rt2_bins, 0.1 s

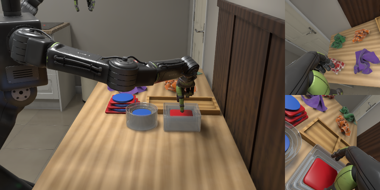R 610 -259 98, 4 -1 -100, 50 87 1, 90, tips 15 -6 125, 24 100 126, 6 99 126, -10 40 66, -22 39 59. L 398 371 445, 0 0 -100, -100 0 0, 55, tips 15 -12 124, 21 -82 126, 4 -82 125, -12 -83 122, -27 -84 109. Base. Camera -47 -1216 591, 41 83 -37, 90 -44 0

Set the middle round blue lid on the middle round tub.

0 128 128 132 128 128 128 16 128 128 128 128 128 128 128 128 128 128 128 128 128 128 128 128 128 128 128 128 128 109 128 128 128 128 128 128 128 128 128 128 128 128 128 128 128 128 128 128
